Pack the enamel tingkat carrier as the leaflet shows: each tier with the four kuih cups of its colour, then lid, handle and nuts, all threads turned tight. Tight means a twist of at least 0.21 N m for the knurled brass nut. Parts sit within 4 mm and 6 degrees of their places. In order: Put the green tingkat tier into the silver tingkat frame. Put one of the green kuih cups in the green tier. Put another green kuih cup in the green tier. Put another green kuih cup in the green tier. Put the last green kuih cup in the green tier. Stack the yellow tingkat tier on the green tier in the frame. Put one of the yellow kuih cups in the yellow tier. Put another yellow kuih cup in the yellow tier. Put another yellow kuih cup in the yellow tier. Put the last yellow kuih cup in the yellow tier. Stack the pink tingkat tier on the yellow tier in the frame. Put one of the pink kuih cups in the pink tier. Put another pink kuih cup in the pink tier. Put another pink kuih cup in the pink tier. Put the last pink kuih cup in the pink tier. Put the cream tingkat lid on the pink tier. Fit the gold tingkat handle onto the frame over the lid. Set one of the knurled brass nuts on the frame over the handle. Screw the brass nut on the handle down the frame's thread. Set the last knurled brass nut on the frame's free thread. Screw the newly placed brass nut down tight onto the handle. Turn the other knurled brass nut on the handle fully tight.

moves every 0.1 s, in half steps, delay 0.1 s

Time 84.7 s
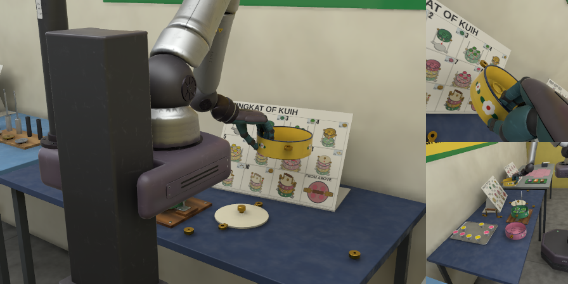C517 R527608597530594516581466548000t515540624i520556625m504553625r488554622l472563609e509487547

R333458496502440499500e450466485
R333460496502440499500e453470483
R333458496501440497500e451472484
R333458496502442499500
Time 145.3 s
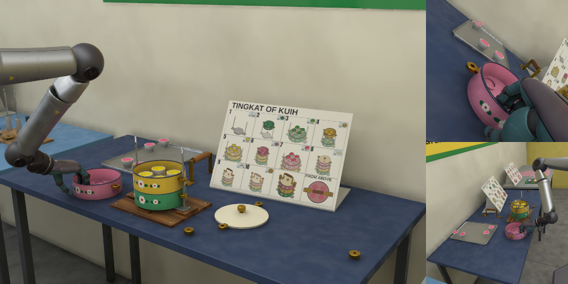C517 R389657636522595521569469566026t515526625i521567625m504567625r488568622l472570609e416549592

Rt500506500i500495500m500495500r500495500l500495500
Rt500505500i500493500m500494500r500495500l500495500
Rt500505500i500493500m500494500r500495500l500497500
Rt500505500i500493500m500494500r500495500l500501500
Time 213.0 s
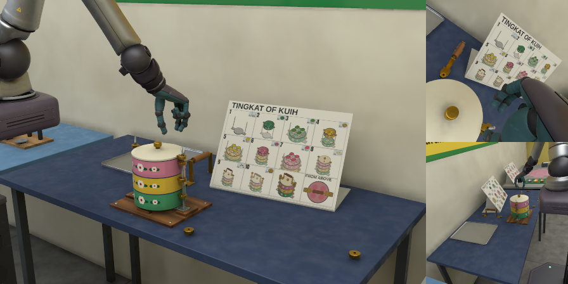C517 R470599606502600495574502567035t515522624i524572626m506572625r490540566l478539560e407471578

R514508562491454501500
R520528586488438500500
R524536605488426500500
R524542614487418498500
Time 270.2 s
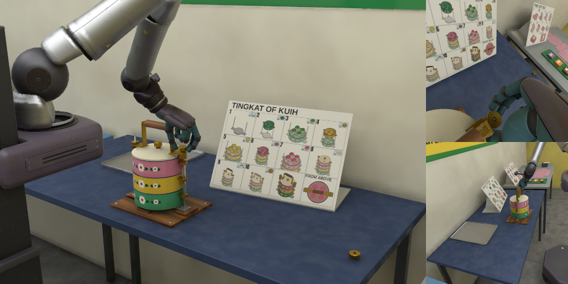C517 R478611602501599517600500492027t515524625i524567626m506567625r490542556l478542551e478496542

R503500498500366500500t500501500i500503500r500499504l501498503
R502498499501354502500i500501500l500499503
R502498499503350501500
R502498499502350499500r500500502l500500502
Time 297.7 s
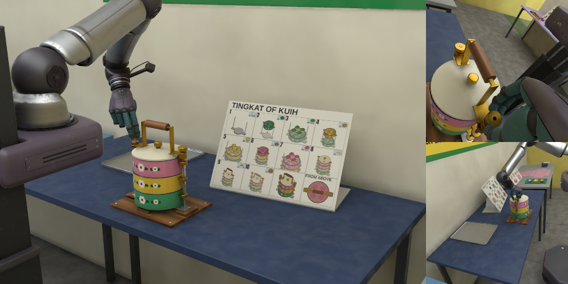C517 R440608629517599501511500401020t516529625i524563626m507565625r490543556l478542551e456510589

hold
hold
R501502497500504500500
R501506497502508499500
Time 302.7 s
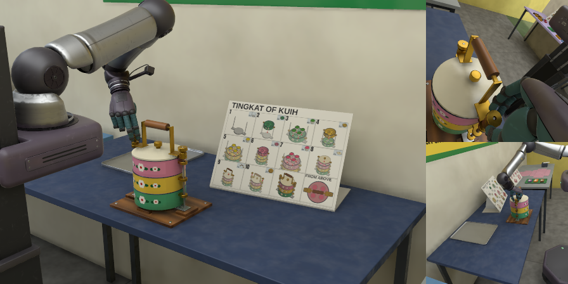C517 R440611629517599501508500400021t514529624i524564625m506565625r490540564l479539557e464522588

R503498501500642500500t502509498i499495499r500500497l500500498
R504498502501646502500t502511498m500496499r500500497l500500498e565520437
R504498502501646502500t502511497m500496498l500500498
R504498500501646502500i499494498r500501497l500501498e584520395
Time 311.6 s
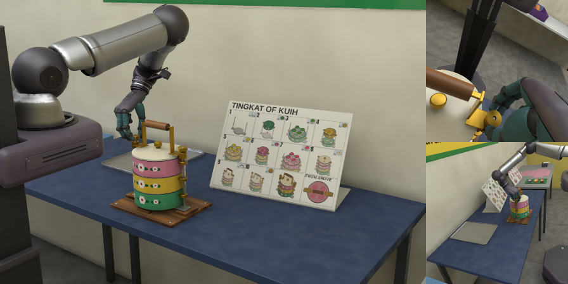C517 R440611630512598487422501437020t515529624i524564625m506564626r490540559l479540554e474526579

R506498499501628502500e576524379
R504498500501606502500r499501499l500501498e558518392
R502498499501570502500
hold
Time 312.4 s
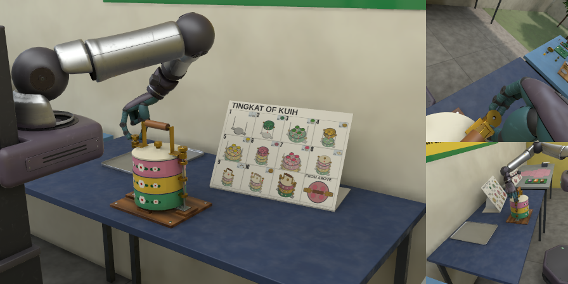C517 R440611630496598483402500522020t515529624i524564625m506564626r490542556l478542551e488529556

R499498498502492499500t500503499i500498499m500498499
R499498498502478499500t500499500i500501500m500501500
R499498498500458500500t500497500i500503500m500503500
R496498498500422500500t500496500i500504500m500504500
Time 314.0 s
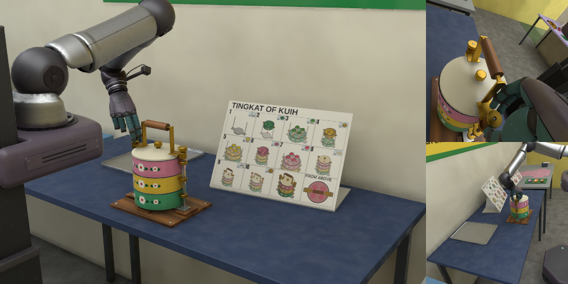C517 R440611629516599506529501404029t515525624i524569625m507569626r490540566l478540558e464521588

R501498497
Rl501499501
hold
R501498497500502500500t500505500i499495500m500494499
R501498497499506498500
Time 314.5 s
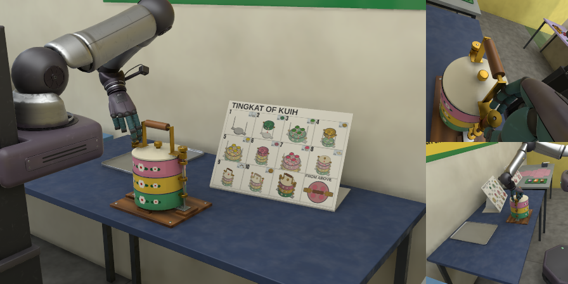C517 R440611629516599506532500405028t515525624i524568625m507569626r490540566l479539559e463520588

R501498497499508498500t500505500i500495500m500494500
R501498497500510500500t500501500i500499500m500499500
R501500497500518500500t500506498i500498499m500498498
R501500497500532500500t501510497i499496498m499496497r500500497l500500498
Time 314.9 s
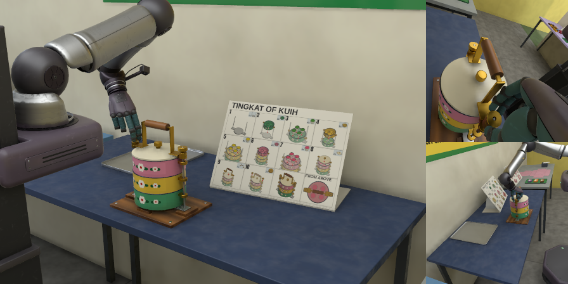C517 R440611629517598505528500404023t515527625i524565626m507565626r490540566l479539559e463520588

R500500500500560500500t501513496i499495498m499494497
R500498500500594500500t502512497m500495499r500500497l501500497
R501498502500622500500i499495499r500500497
R503498501500638500500r500500497l501501498
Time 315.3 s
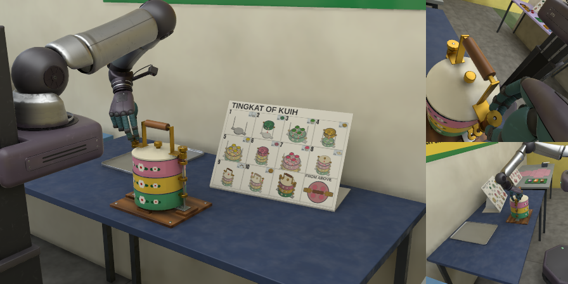C517 R440611630518598498492500400021t515529624i524564625m506565625r490540563l479539557e464523588

R504498502501644502500r500500497l500500498e560522445
R505498501501646502500
R505498501501646502500m499494498r500501497l500500498e578514408
R504498500500646500500e586524384
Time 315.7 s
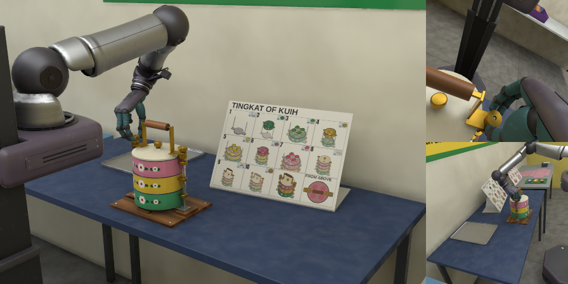C517 R440611630511598486423500437021t515529624i524564625m507565625r490540560l479539554e473526581

R504498500500636500500e583528375
R504498500501620502500r500501498l500501498
R504498500501588502500e547516408
R502496499503552501500
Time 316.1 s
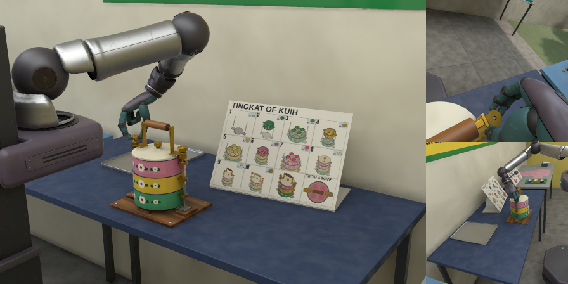C517 R440611630499598482400500505021t515529624i524565625m506565625r490541557l478540552e485529563

R502498499i499494498r499501499l500501499
hold
hold
hold
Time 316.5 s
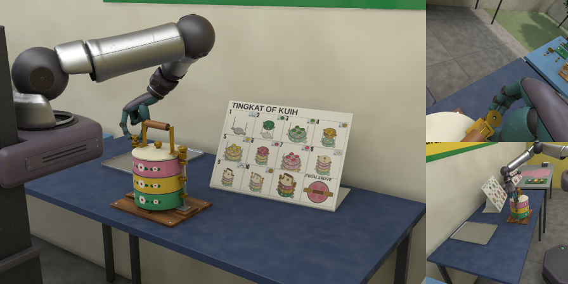C517 R440611630496598483402500521021t516529624i524565625m506565625r490542556l478542551e489530556

R500498500500498500500t500505499i500497499m500497499
R500498500500492500500t499500500i500499500m500499500
R499498498500478500500t500498500i500502500m500502500
R499498498502456499500t500497500i500503500m500503500
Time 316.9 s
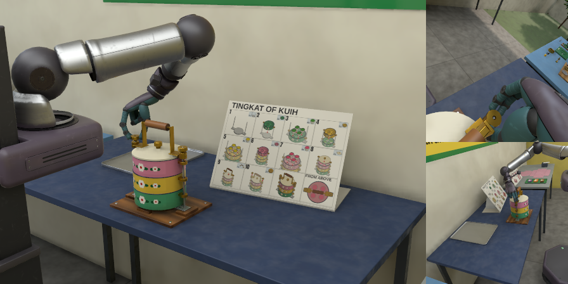C517 R440611630496598482402499519022t516528624i524566625m506565626r490542556l478542551e489530556

R496498498502420499500
R495498499502388499500
R493498497500364500500
R492498495499354498500m500501500r500500501l500499501
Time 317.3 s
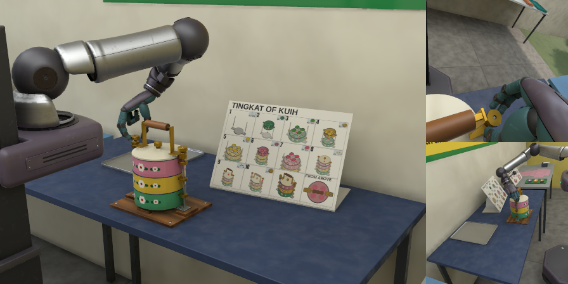C517 R441611630504599484403500475028t516526624i524568625m506568625r490542556l478542551e485533565

R494498494499350498500r500500503l500499504
R494498494499350498500r500499503l500499503e425476585
R496498493499350498500r500498506l501499505e418440573
R498498492499352498500t499499500r500500504l501500503e427430554
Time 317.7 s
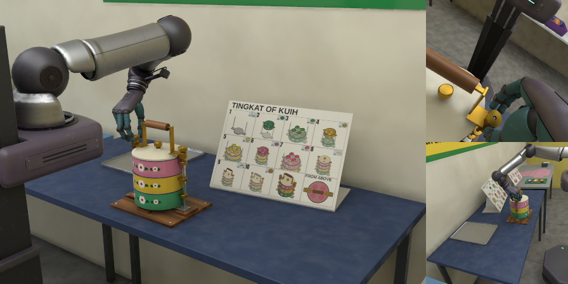C517 R440611630515599493453501412028t516525624i524568625m506569626r490541559l478540554e474532581

R500496493499368498500r500500504l500501503e444434532
R502496492497392499500l500500502
R503496493499430498500r500500502
R501498495499462498500r500500502
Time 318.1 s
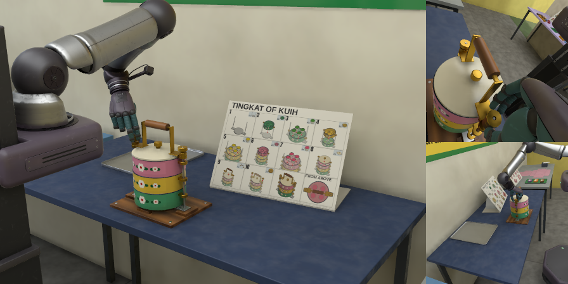C517 R440611629516599504522500403029t515525624i524568625m506569626r490541564l478540558e464522588

Rl501500501
Rr500499501
Ri500501500l501499501
hold
R501500497500502500500t500505500i500495500m500495500
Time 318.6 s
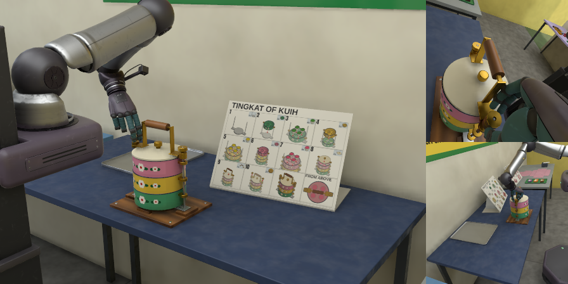C517 R440611629517598506533500406029t515525624i524569625m506569626r490540566l479539559e463520588

R501500497500506500500i500495500
R500500500500510500500t500505500i500495500m501495500
R499500498500512500500t500499500i500495500m501494500
R499500498500520500500t501503499i499499500m500498499
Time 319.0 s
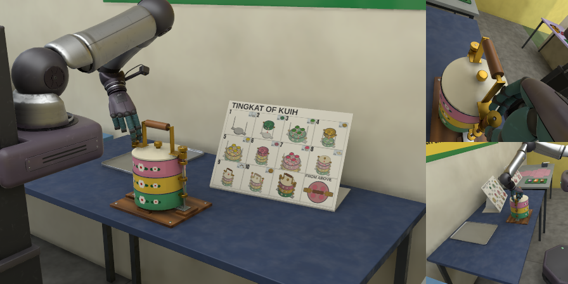C517 R440611629517598505529500404022t515527625i524564626m506565626r490540566l479539559e463520588

R500500500501532502500t501508498i499497499m499496498r500500498l500500499
R501500502501560502500t502513497i499496498m499495497r500500497l500500497
R501500502500594500500i499495498r500500497l501500497
R501500502500622500500r500500497
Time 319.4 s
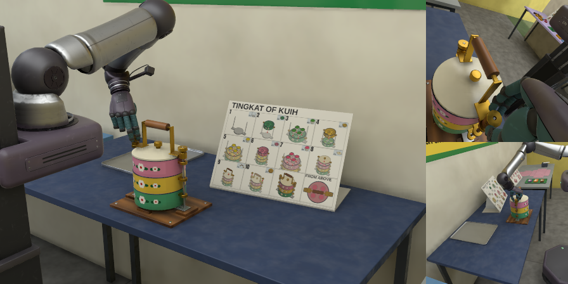C517 R440611630517599501508500400021t515529624i524564625m506565625r490540564l479539557e464522588

R503498501500638500500m500494498r500500497l501501498
R504498502500644500500l500500498e560524445
R504498502500646500500r500500497l500500498
R505498501501646502500l500500498e578514408
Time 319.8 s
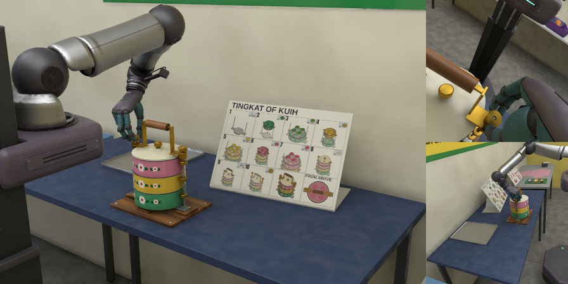C517 R440611630514598489437500422020t515529624i524564625m506565625r490540560l479539555e470526584

R505498501501646502500r500501497l500501498e586522384
R506498499501636502500e583528375
R504498500501620502500
R503498498501588502500t500510498r500501499l500501499
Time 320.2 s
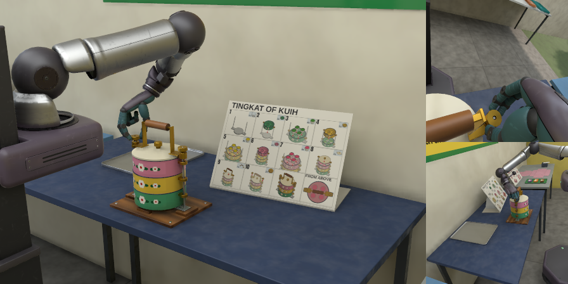C517 R440611630502598482400500491020t516529624i524564625m506565625r490541557l479540552e483529567

R502498499500552500500
hold
Rt500510497r500501499l500501499
hold
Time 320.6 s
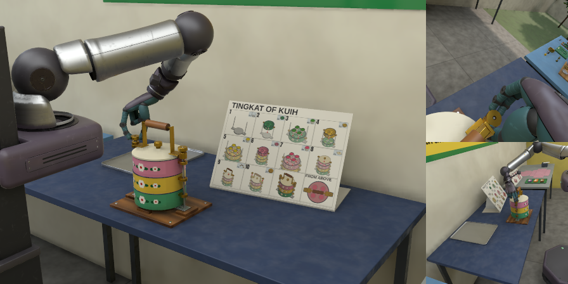C517 R440611630496598482402500521021t515529625i524565625m506565625r490541557l478541552e488528557

hold
R500498500502496499500t500508498i499495499m500496498r500501500
R500498500502492499500t500503500i500498500m500498500r499500500
R499498498502478499500t500499500i500501500m500501500r500499500
R499498498502458499500t500497500i500503500m500503500
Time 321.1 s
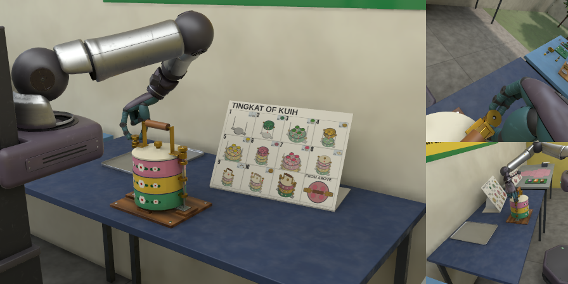C517 R440611630496598482402500520021t515529624i524565626m506565626r490542556l478542551e488528557

R496500498500420500500t500496500i500503500m500503500
R493500497500386500500
R493500497500364500500m500501500
R492498495500354500500r500500502l500499501
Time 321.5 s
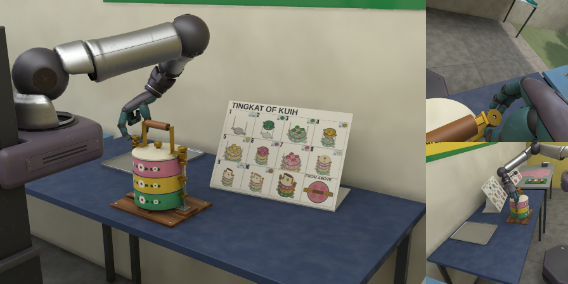C517 R441611630503599483401500485028t515525625i524568626m506568626r490541556l478542551e484531566

R494498494499350498500r500499506l501498505
R496496493499350498500i499500500r500499504l500499503
R496496493499348498500r500500503l501499505e423450570
R498496492499352498500r500500502l500499504e426430555
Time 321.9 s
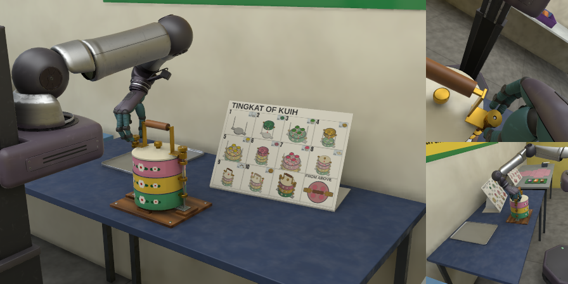C517 R440611630514599491444501417029t515524625i524569626m506569626r491540561l478540554e474531581

R500496493499368498500e439428535
R502498492498390497500r500500502l500500502
R503498493499428498500r500500502
Rl501500501
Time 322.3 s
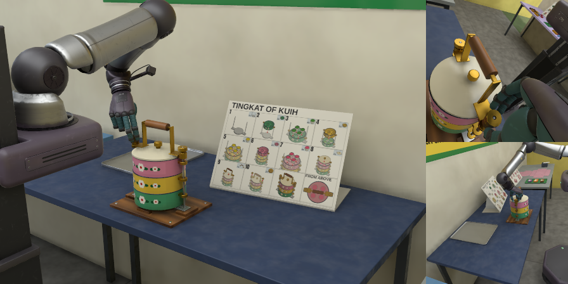C517 R440611630517599503516501401029t515524625i523569626m506569626r491540563l478539558e464521588

R501498497r500500502
hold
hold
hold
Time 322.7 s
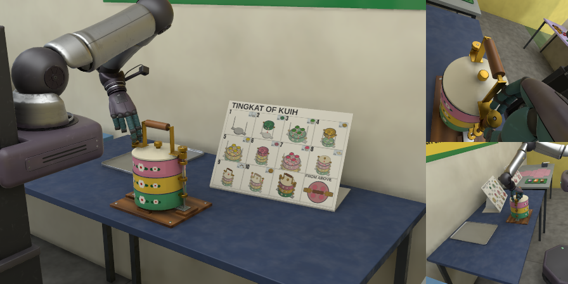C517 R440611630516599506532500405029t515524625i523569626m506569626r491540565l479539559e463519588

R501498497500504500500t500506500i500494500m500494500
R501498497500506500500
R501498497500510500500t499506500i500493500m500494500
R499500498500514500500t500503499i500498499m500498499
R499500498500526500500t501507498i499496499m500496498r499500499l500500499
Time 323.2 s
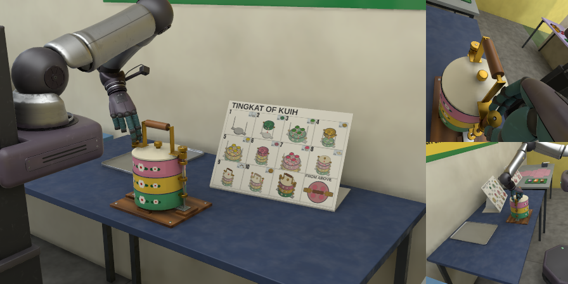C517 R440611629517598505530500404022t515527625i524564626m506565627r491540566l479539559e463519588

R499500498500544500500t501512497i499495498m500494497r499500497l500500497
R500498500500576500500t502512497i499494498m500493497r500500497
R501498502500608500500r500500497l501500497
R501498502500632500500r500500497e543534471
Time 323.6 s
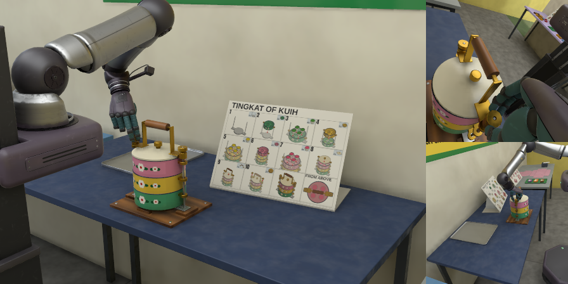C517 R440611630518598501508500400021t515528625i524564626m506564626r490540563l479539557e463521588

R502498503500642500500l501501498
R504498502500646500500r500500497l500500498
R505498501501646502500
R505498501501646502500r500501497l500500498e584520395
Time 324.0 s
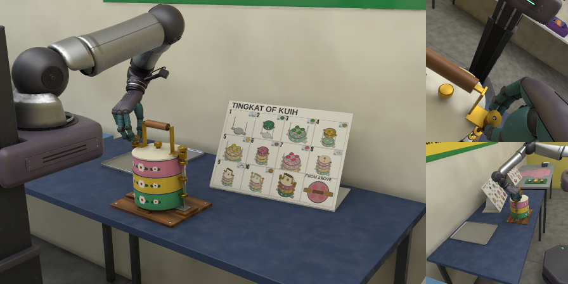C517 R440611630514598489437500422020t516529624i524564626m507564626r490540560l479540554e471526583

R507498500501642502500e589534378
R506498499501628502500e581540376
R504496500501606502500r500501499l500501499e562528387
R503496498501570502500
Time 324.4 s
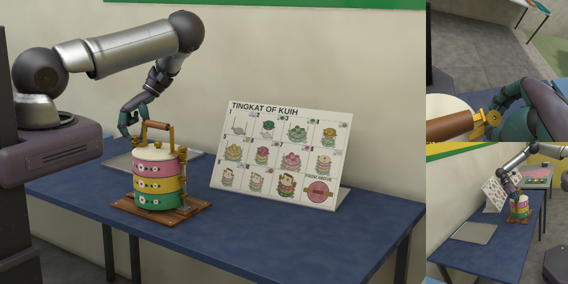C517 R440611630502598482400500490020t516529624i524564626m507565626r490541557l479540552e484529565

hold
Ri499493498r499501499l500501499
R499498498
hold
